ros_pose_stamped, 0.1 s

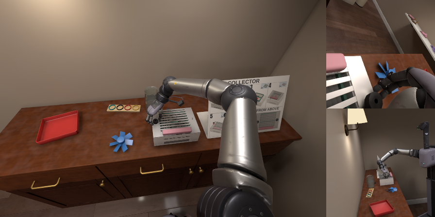R 497 -252 957, -1 -1 -100, -2 100 -1, 33, tips 12 16 104, 20 63 105, 5 62 105, -9 34 55. Base. Head -33 46. Camera 118 -47 1486, 58 -38 -72, -55 -83 0
pose: {position: {x: 0.4970, y: -0.2516, z: 0.9566}, orientation: {x: 0.011, y: -1.000, z: 0.005, w: 0.006}}
gripper: {position: 0.0334}
thumb: {thumb_x: 0.0122, thumb_y: 0.0163, thumb_z: 0.1040}
index: {index_x: 0.0201, index_y: 0.0626, index_z: 0.1053}
middle: {middle_x: 0.0048, middle_y: 0.0621, middle_z: 0.1051}
ring: {ring_x: -0.0086, ring_y: 0.0336, ring_z: 0.0551}
base: {forward: 0.0000, left: 0.0000, turn_left: 0.000}
head: {pan: -0.585, tilt: 0.798}

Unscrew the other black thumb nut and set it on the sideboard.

pose: {position: {x: 0.4968, y: -0.2502, z: 0.9577}, orientation: {x: -0.273, y: -0.962, z: 0.002, w: 0.001}}
gripper: {position: 0.0332}
thumb: {thumb_x: 0.0124, thumb_y: 0.0164, thumb_z: 0.1040}
index: {index_x: 0.0201, index_y: 0.0620, index_z: 0.1053}
middle: {middle_x: 0.0048, middle_y: 0.0622, middle_z: 0.1051}
ring: {ring_x: -0.0086, ring_y: 0.0339, ring_z: 0.0550}
